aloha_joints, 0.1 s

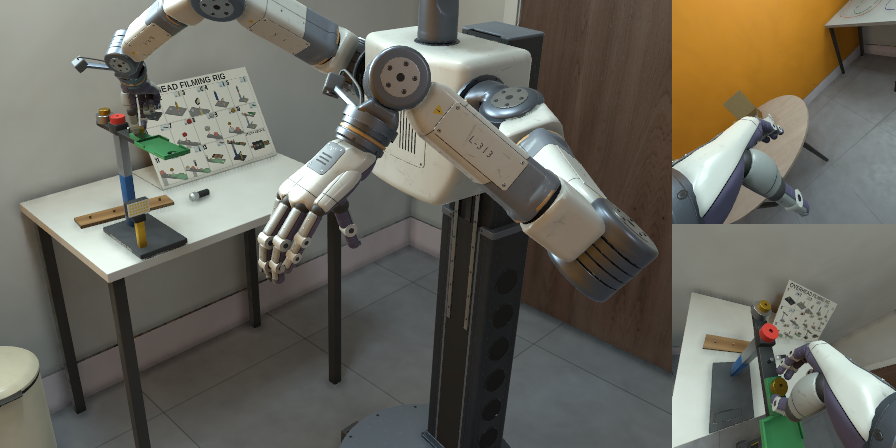R joints 124 -1 126 94 10 40 -105, 431 -592 305, 0 1 -100, -46 -89 -1, 30, tips 15 24 124, 24 69 126, 6 70 125, -10 40 65, -22 40 58. L joints 69 64 -33 112 70 -99 35, 520 347 433, 0 0 -100, -100 0 0, 96, tips 15 12 123, 21 -106 124, 4 -106 125, -13 -107 122, -28 -104 102. Torso joints 712. Base. Camera 896 992 841, -48 -76 -45, -84 54 0
[1.196, 1.119, -0.582, 1.954, 1.221, -1.726, 0.602, 1.00, 0.015, 0.012, 0.123, 0.021, -0.106, 0.124, 0.004, -0.106, 0.125, -0.013, -0.107, 0.122, -0.028, -0.104, 0.102, 2.168, -0.022, 2.197, 1.643, 0.170, 0.705, -1.826, 0.31, 0.015, 0.024, 0.124, 0.024, 0.069, 0.126, 0.006, 0.070, 0.125, -0.010, 0.040, 0.065, -0.022, 0.040, 0.058, 0.712, 0.000, 0.000, 0.000]

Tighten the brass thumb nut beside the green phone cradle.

[1.198, 1.118, -0.582, 1.957, 1.220, -1.728, 0.605, 1.00, 0.015, 0.012, 0.123, 0.021, -0.106, 0.124, 0.004, -0.106, 0.125, -0.013, -0.107, 0.122, -0.028, -0.104, 0.102, 2.373, 0.067, 2.310, 1.844, 0.001, 0.261, -2.207, 0.21, 0.015, 0.029, 0.124, 0.024, 0.063, 0.126, 0.006, 0.065, 0.125, -0.010, 0.040, 0.065, -0.021, 0.039, 0.059, 0.712, 0.000, 0.000, 0.000]
